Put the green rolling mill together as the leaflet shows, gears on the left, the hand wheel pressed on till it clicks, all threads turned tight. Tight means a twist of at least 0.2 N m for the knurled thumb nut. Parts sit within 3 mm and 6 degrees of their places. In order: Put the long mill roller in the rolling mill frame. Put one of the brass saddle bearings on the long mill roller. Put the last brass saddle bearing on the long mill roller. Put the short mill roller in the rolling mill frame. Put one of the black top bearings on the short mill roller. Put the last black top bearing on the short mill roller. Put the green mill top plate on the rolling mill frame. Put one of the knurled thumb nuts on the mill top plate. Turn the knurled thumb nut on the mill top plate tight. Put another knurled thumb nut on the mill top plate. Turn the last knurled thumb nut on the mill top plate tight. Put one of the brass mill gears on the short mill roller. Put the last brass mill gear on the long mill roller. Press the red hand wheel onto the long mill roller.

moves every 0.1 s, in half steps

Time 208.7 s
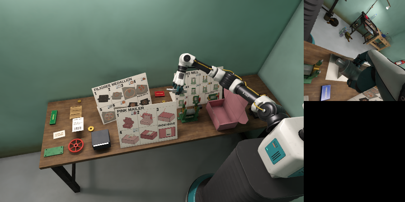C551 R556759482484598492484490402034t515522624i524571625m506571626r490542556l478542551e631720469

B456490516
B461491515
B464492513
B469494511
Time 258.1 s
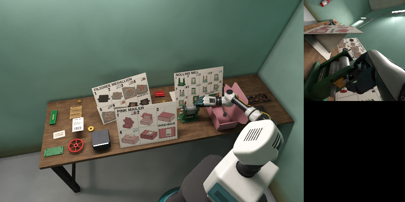C551 R596795479442575531419445482032t515514624i515579625m507544572r490540566l478539560e670741403

R486504493499500498500m499500503
R486504493m499500504
R486506493
R487506495m500501505
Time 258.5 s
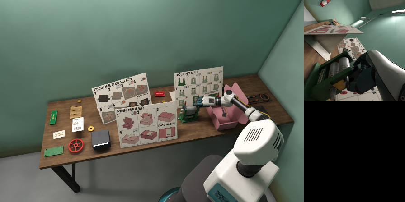C551 R595795478442576531418445482032t515514624i515579625m506543571r490540566l478539560e670742403

Rm500501506
hold
Rm500500506
Rt501502500
Rm500500506
Rt501503500m500500506
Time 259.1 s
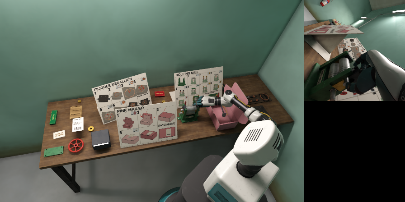C551 R595795478442576531418445482034t515513625i515579625m506544574r490540566l478539560e670742403

hold
Rm501499505
Rt501504500
hold
R499506498498498504500m500499504
R508500502494496509500t501505499
R515496504490494517500m500499503
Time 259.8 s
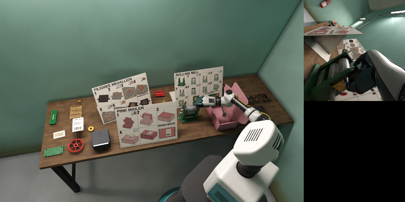C551 R595795478440574530420443482032t515514624i515579625m507544577r490540566l478539560e670742403

R516498506486494522500
R511500505487494523500t500499500m500499499
R506500501487494521500t500497501m499500498
R499496498491494516500m499501497
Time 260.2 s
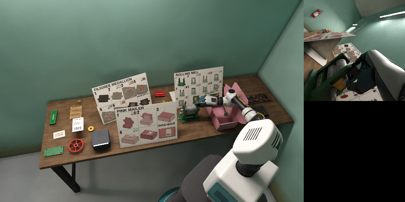C551 R598795479429567521430431484030t515516624i515579625m506542578r490540566l478539560e663746405

R494496494m500501497
R488496493498498504500t500499500
R489496495
R492496496
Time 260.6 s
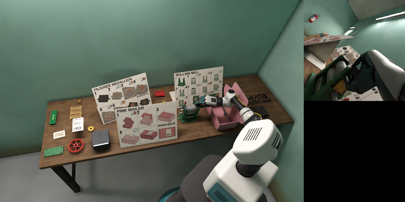C551 R596795479426565518433427485033t515514624i515579625m506543575r490540566l478539560e660747406

R492498496501500502500
R492498496t500501500
R491498497t500502500
hold
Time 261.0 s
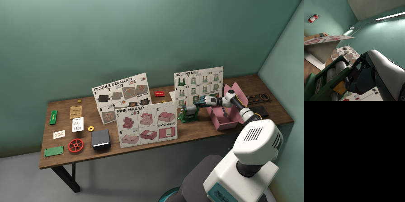C551 R596795479426564518433427485034t515512624i515579625m506543574r490540566l478539560e660747406

R492498496t500503500
R492498496
Rt501504500
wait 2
R492498496500502507500t501505500m499500501
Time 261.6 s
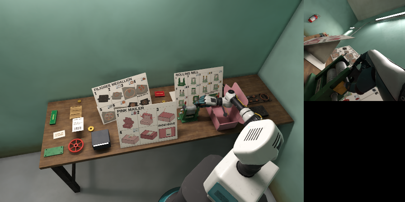C551 R596795478426564518433427485034t514512624i515579625m506543574r490540566l478539560e660747406

R492498496501506512500
R492498496502506513500t502506500
R495498496503506515500
R494498494503506515500m501500500
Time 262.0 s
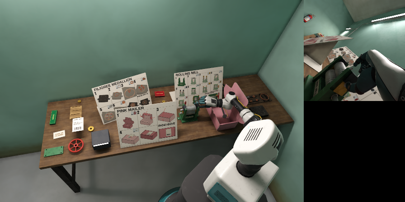C551 R596794478422559522438423486034t514513624i515579625m505543575r490540566l478539560e660748405

R492498496502506513500
R489496495501504512500t503506500
R489496495501502512500
Rt504507500
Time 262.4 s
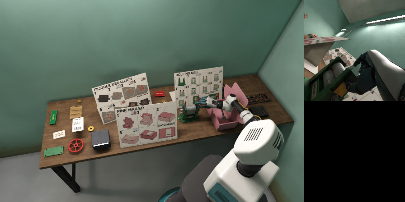C551 R596794478419553525443419488034t513512624i515579625m507543575r490540566l478539560e660749405

R488498496501500504500t504508500
hold
Rt505508500
Rt505509500
R493496497500500500500
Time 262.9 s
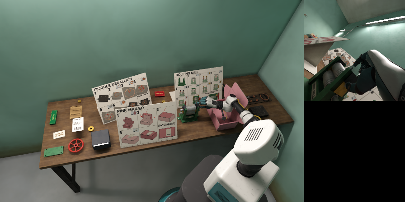C551 R596794478419552525444418488034t513513624i515579625m507543575r490540566l478539560e659750405

R503494501501500497500t506509500
R514484503502498492500t506509500
R519470504500496483500
R517454503501494473500
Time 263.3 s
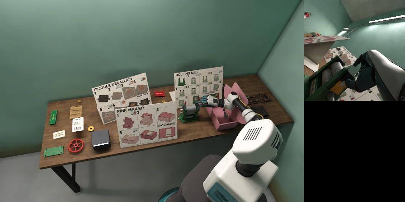C551 R599792479423559524437423486025t519521624i515579625m507543575r490540566l478539560e663747405

R506446498501494466500t498498500
R496442498500494461500t496494500
R488442496499494460500t496493500
R486446497500494464500
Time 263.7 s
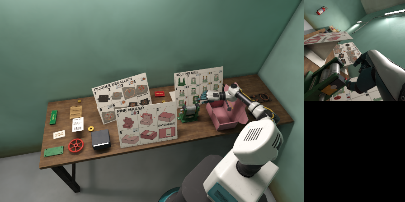C551 R599782479439576522421441483030t516516624i515579625m507543575r490540566l478539560e672734406

R486452497501494466500
R491464497500496476500
hold
R499492498501500497500
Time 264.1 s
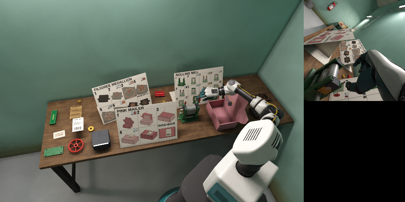C551 R598777479450584521414453481032t515515624i515579625m507543575r490540566l478539560e675726407

hold
hold
hold
Rt500497501i500504501m499500504
Rt500489501i503513501m499504521
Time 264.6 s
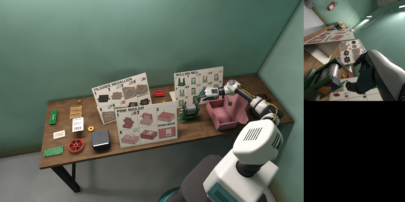C551 R598777479450584521414453481033t515514625i515580626m506543576r490540566l478539560e675726407

Rt500480500i505521500m498525542
Rt500478498i506520498m500549544
Rt500483497i506513497m500558528
Rt500491498m502537509
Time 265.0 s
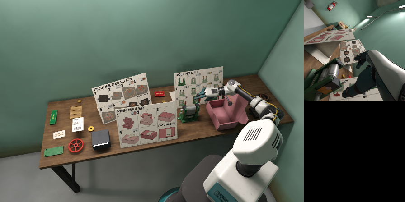C551 R598777479449584521414453481088t515491624i522603625m505587625r490540566l478539560e675726407

Ri502503499m501520500
hold
hold
R516496506502496492500t500506501i500492501m500493500
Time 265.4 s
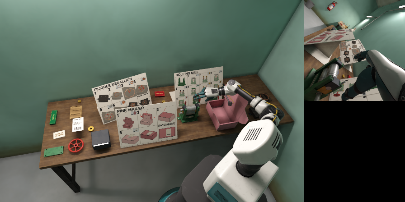C551 R598777479449584521414453481096t515487623i524606624m506606625r490540566l478539560e675726407

R532496515500494483500t500512501i500484501m500487500
R546496525503492476500t500515501i500489501m500487500
R547496524502490474500t500506500i500493500m500494500
R545496523503490476500t500502500m500499500
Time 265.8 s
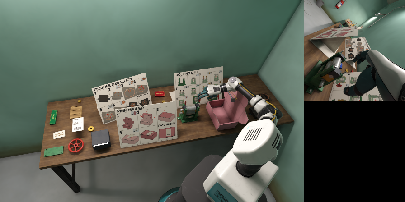C551 R606777483460589520410465476076t515501624i524592625m506593625r490540566l478539560e673727409

R536496517503494479500t500507500i500495500m500496500r500500499l501500499
R521498510503496486500t500503500i500499500m500497500r500500501l501500500
hold
Rr500500501
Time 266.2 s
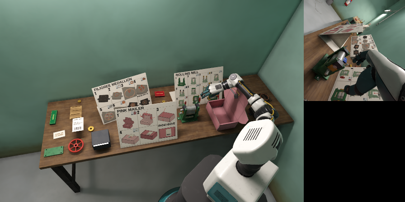C551 R611777486468593520408474472070t515504624i524590625m506590625r490540566l479539560e670729411

hold
hold
B502501503
B506503512
B513507524
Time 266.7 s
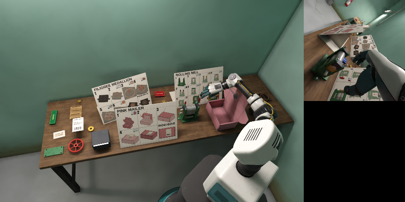C551 R609777486467593519408474471071t515504624i524590625m506590625r490540567l479539560e668729412

B520511537
B527515549
B533518560
B537521568
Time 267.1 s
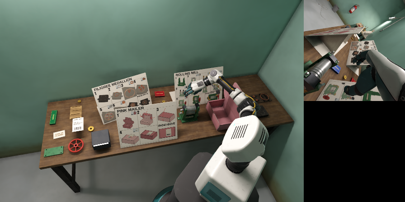C551 R574777491465593515413474459071t515504624i524590625m506590625r490540567l479539560e643729425

B540523574
B541524578
B541525579
B541524578
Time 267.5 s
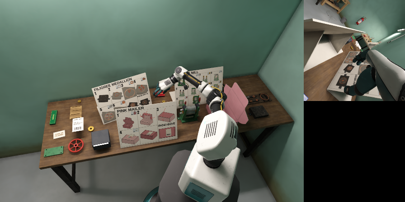C551 R517778489463593507424474441071t515504624i524590625m506590625r490540567l479539560e599728439

B540523576
B537521570
B533519561
R507494496 B528516552
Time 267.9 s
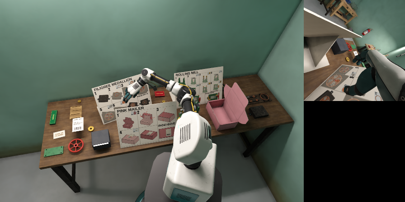C551 R465778475463593499438474426072t515504624i524590625m506590625r490540567l479539560e556729443

B522512541
B515508528
B508504515
B504501508
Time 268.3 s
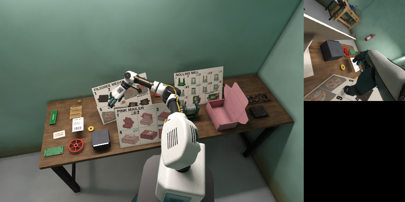C551 R444778465463593496444474421072t515504624i524590625m506590625r490540567l479539560e538728442

B507498512
B515497524
B523496538
B530495550
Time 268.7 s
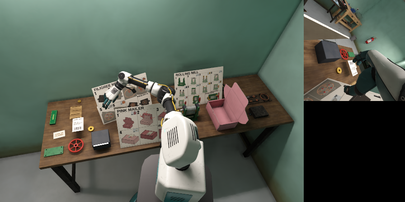C551 R431777461462592493450474417072t515504624i524590625m506590625r490540567l479539560e523729444

B537494560
B542494569
B545494574
B547494579
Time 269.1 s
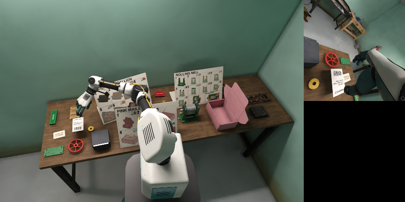C551 R388777443465593486467474410072t515504624i524590625m506590625r490540567l479539560e484729444

B547494579
B546494577
B545494574
B542495569
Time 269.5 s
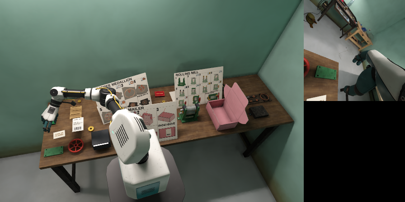C551 R345777412469593479488474404072t515504624i524590625m506590625r490540567l479539560e438728435

B536495560
B531495551
B524496540
B516498527
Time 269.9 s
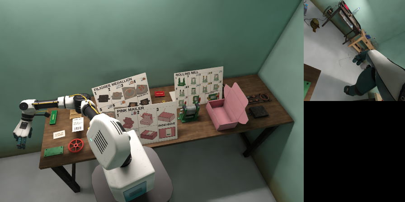C551 R319778386473593475503474403072t515504624i524590625m506590625r490540567l479539560e408728423

B507499513
hold
hold
hold
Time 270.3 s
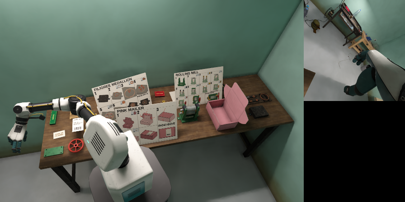C551 R317777382473593474505474404072t515504624i524590625m506590625r490540567l479539560e404728421

hold
hold
hold
hold
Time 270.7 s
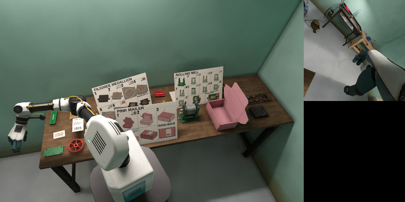C551 R316777382473593474505474404072t515504624i524590625m506590625r490540567l479539560e404729421

hold
R520520508507496496500
R538548517512490489500
R554572526517486486500
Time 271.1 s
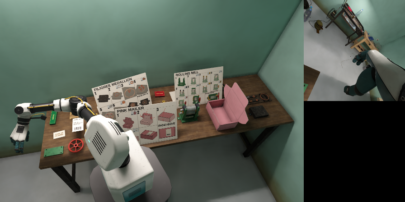C551 R320782384477594477507477403072t515504624i524590625m506590625r490540567l479539560e405730421

R559580530520486484500
R563584532522486483500
R563584532522484483500
R562580531520486484500
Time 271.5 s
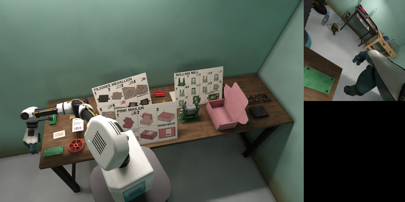C551 R331798391489599488515489402072t515504624i524590625m506590625r490540567l479539560e407735420

R557572527519486485500
R546558522515490487500
R534542515510492490500
R521522510507496496500
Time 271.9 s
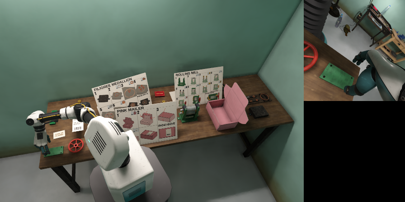C551 R340811396498600497521498402072t515504624i524590625m506590625r490540567l479539560e409741418

hold
hold
hold
hold
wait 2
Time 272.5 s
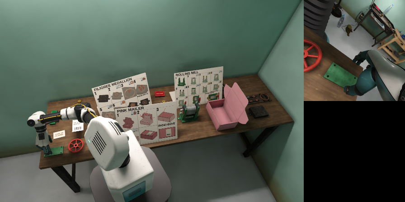C551 R342812397498600499522499402072t515504624i524590625m506590625r490540567l479539560e410741418

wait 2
R501520497
R500546500
R501564497
R502562499
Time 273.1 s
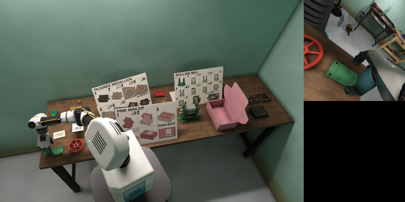C551 R341820397498600498522499402072t515504624i524590625m506590625r490540567l479539560e408747412

R502552496
R503538498
R503518498
hold
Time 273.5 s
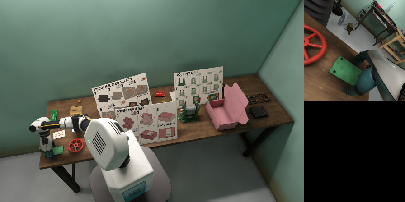C551 R341828397499600498522499402072t515503624i524590625m506590625r490540567l479539560e405751406

hold
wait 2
R502498499
R503498501t499499500
hold
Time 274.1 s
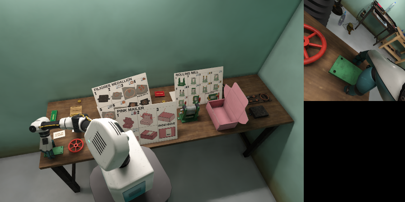C551 R341828397498600499522499402071t515504624i524590625m506590625r490540567l479539560e405751405

hold
Rt500506500i500493500m500495500
hold
Rm500495500
Rt500506500i500494500m500495500
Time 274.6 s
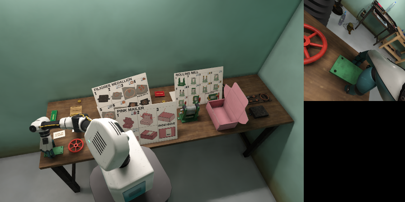C551 R341828397498600499522499402063t515506624i524584625m506586625r490540567l479539560e405751406

Rt500506500m501495500
Ri500499500m501495500
Rt500506500m500495500
Rm500501500
Rt500505500m500501500
Rt500502500i500499500m500499500
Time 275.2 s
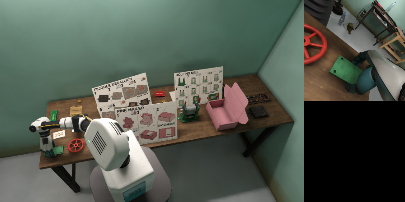C551 R341828397498600499522499402057t515511624i524583625m506583625r490540567l479539560e405751406

Rt501508500i500496500m500495499r500500498l500500499
Rt501516499i499492500m500491499r500500497l500500497
Rt501520497i499490499m500490498
Rr500500497l501500497
R503480498t501520497i500490499m499490498r500500497l501501497
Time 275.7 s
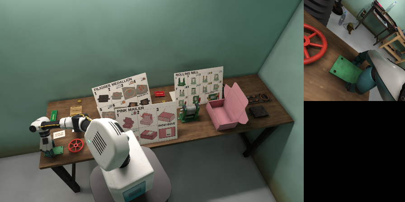C551 R341828397498600499522499402053t515513624i523581625m507581625r490540563l479539557e405751406

R503448498
R496414498500504500500r500500497l500500498
R488392501502512499500r500500497l500500498
R475396502502522499500
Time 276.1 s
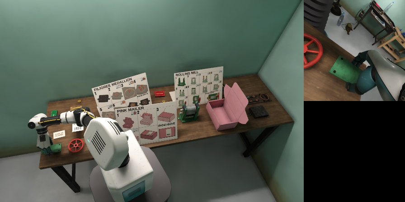C551 R340816397499600499519500402053t515513624i524580625m506581625r490540560l479540554e409744415

R463410506501532497500m500490498r500501497l500501498
R456426506501538497500
R452430508501542497500
R455432509501542497500
